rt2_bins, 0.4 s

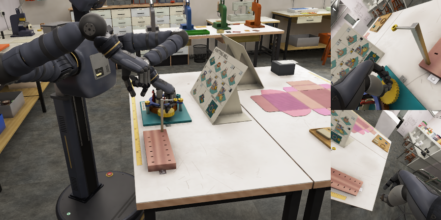R 546 -374 318, 0 0 -100, 91 42 0, 4, tips 15 33 125, 16 61 125, 6 43 74, -10 40 66, -21 39 59. L 436 40 83, -2 6 -100, -95 -30 0, 8, tips 15 -34 124, 24 -56 125, 7 -56 125, -10 -43 56, -22 -42 51. Base. Camera 982 -1069 629, -41 81 -41, 90 43 -3

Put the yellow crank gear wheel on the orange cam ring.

0 128 128 128 128 128 128 244 128 128 128 128 128 128 128 128 128 128 128 128 128 128 128 128 128 113 128 128 128 255 128 127 128 128 128 128 128 128 127 128 128 128 128 128 128 128 128 128
